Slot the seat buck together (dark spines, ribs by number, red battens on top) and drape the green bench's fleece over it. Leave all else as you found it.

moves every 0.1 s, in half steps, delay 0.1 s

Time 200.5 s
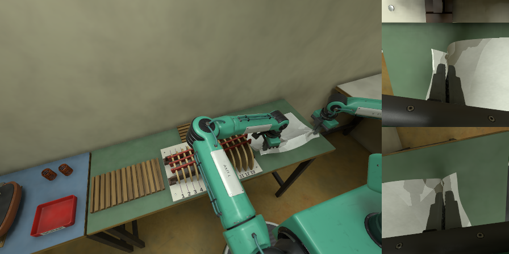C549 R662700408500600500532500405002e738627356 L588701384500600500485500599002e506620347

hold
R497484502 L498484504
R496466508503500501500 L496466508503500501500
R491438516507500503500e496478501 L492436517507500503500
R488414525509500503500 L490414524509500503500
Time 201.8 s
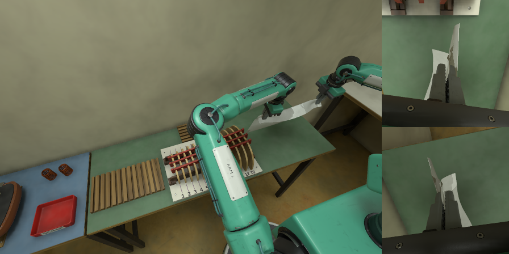C549 R654658429495599515532516406002e730614362 L581659405495599514485485598002e509601342

R460430583511500502500e434460545 L460430583509500503500
R449436578509500503500e428460544 L446436578509500503500
R427444559508500502500 L427446559509500503500
R407454537 L407458537
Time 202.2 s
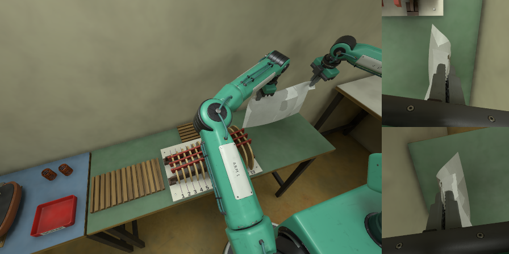C549 R646643446492598520531522408002e717605371 L573644422493598520486479597002e513597342

R392466508504500499500 L392474508
R389480486 L387488487e427500470
R388490470 L388498470e418500461
R390496463498500501500e428480522 L392502462e418504457
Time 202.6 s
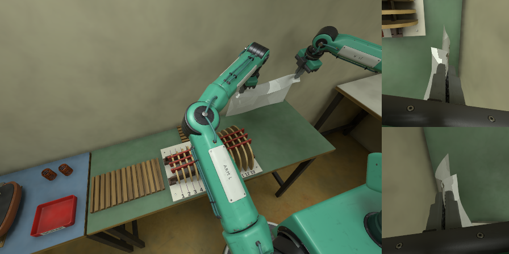C549 R625637450493597523531524408002e701599378 L552639426493597523486476596002e502596338

R391498460e424480520 L391504460e418510457
R389498462 L389504462497500499500e424514455
R389498462499500498500 L389506462e428516455
R389498462 L391506460497500499500e433516451
